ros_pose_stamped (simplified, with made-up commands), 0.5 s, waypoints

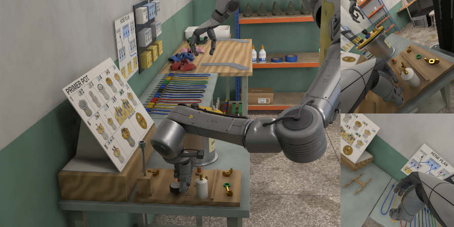R 562 -371 303, 0 0 -100, 100 1 0, 44, tips 14 20 134, 26 81 135, 7 81 136, -11 44 71. L 554 333 40, -1 0 -100, 7 100 0, 6, tips 17 -35 122, 18 -67 124, 7 -47 80, -11 -43 71. Base. Camera 365 1463 687, 18 -92 -34, -98 -17 -6
right_pose: {position: {x: 0.5624, y: -0.3707, z: 0.3025}, orientation: {x: 0.702, y: 0.712, z: 0.002, w: 0.002}}
right_gripper: {position: 0.0445}
right_thumb: {thumb_x: 0.0136, thumb_y: 0.0204, thumb_z: 0.1341}
right_index: {index_x: 0.0257, index_y: 0.0811, index_z: 0.1352}
right_middle: {middle_x: 0.0066, middle_y: 0.0811, middle_z: 0.1356}
right_ring: {ring_x: -0.0108, ring_y: 0.0438, ring_z: 0.0709}
left_pose: {position: {x: 0.5535, y: 0.3327, z: 0.0402}, orientation: {x: -0.037, y: -0.999, z: -0.001, w: 0.004}}
left_gripper: {position: 0.0056}
left_thumb: {thumb_x: 0.0172, thumb_y: -0.0352, thumb_z: 0.1221}
left_index: {index_x: 0.0182, index_y: -0.0668, index_z: 0.1238}
left_middle: {middle_x: 0.0067, middle_y: -0.0472, middle_z: 0.0800}
left_ring: {ring_x: -0.0107, ring_y: -0.0433, ring_z: 0.0711}
base: {forward: 0.0000, left: 0.0000, turn_left: 0.000}

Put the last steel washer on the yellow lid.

right_pose: {position: {x: 0.5626, y: -0.3710, z: 0.3023}, orientation: {x: 0.702, y: 0.712, z: 0.001, w: 0.002}}
right_thumb: {thumb_x: 0.0138, thumb_y: 0.0206, thumb_z: 0.1341}
right_index: {index_x: 0.0256, index_y: 0.0814, index_z: 0.1351}
right_middle: {middle_x: 0.0066, middle_y: 0.0812, middle_z: 0.1356}
right_ring: {ring_x: -0.0108, ring_y: 0.0437, ring_z: 0.0706}
left_pose: {position: {x: 0.5540, y: 0.3302, z: 0.0404}, orientation: {x: -0.037, y: -0.999, z: -0.001, w: 0.003}}
left_gripper: {position: 0.0058}
left_thumb: {thumb_x: 0.0168, thumb_y: -0.0351, thumb_z: 0.1218}
left_index: {index_x: 0.0181, index_y: -0.0661, index_z: 0.1233}
left_middle: {middle_x: 0.0065, middle_y: -0.0470, middle_z: 0.0797}
left_ring: {ring_x: -0.0106, ring_y: -0.0433, ring_z: 0.0707}
base: {forward: 0.0000, left: 0.0001, turn_left: -0.001}
